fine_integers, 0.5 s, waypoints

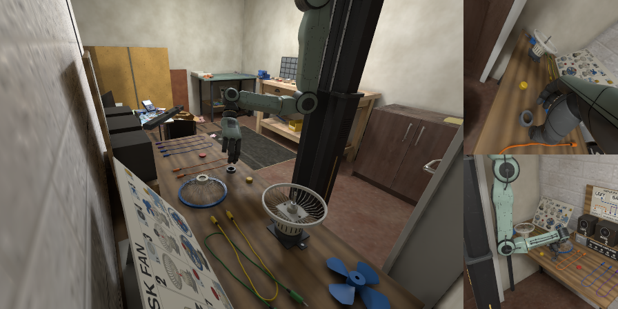R 405 66 873, 13 3 -99, 16 99 5, 53, tips 20 20 149, 31 92 150, 8 92 150, -14 48 80. Camera 653 840 1301, -27 -85 -46, -96 29 3
40483,6578,87281,2515,30024,615,5252,1961,2022,14853,3065,9185,14972,802,9183,14967,-1371,4827,7996

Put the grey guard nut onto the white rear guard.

40534,7349,82195,2611,31299,-54,5288,1961,2122,14853,3065,9085,14972,802,9083,14967,-1374,4826,8006
